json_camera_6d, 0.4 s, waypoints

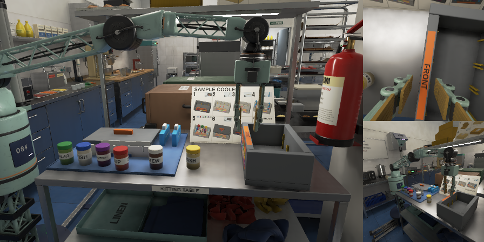R 256 12 912, 1 96 28, 98 5 -19, 50. Base. Camera 1302, -2 -96 -28
{"arm": {"position": [0.256, 0.012, 0.912], "rotation": [0.196, -0.274, 0.942, 0.981, 0.049, -0.190], "gripper": 0.050}, "base": [0.000, 0.000, 0.000]}

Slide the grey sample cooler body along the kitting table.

{"arm": {"position": [0.260, 0.057, 0.928], "rotation": [0.193, -0.277, 0.941, 0.981, 0.039, -0.189], "gripper": 0.050}, "base": [0.000, 0.000, 0.000]}
